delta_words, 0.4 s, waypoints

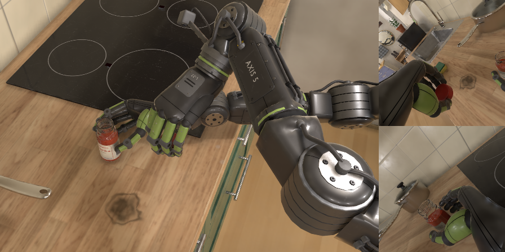R -159 684 581, -71 23 -66, -68 1 73, 55, tips 15 11 125, 21 82 126, 4 80 125, -12 81 122, -27 82 111. L -31 577 487, -13 98 -14, 73 19 65, 31, tips 15 -23 124, 21 -69 126, 4 -70 125, -12 -63 122, -28 -65 109. Camera 737, 1 74 67, 100 -1 0

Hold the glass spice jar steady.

R right 0 tipaway 0 close 13t500506500i500491500m500492500r500492500l499508498 L near 1 tipaway 0 close 15t502476493i499516495m500509497l500500500
